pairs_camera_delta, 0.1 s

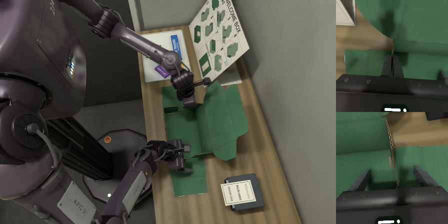R 87 194 963, 60 28 75, 10 90 -42, 100. L 110 -38 1008, 29 38 88, 11 90 -42, 3. Base. Camera 1775, -3 -42 -91

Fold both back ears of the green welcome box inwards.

R: position x=-2 y=+9 z=+11 rotation rx=+0.0 ry=+0.9 rz=+0.2 grip=+1 | L: position x=-16 y=+6 z=+6 rotation rx=+0.1 ry=+2.9 rz=-1.4 grip=+2 | base forward=+0 left=+0 turn_left=+0.0
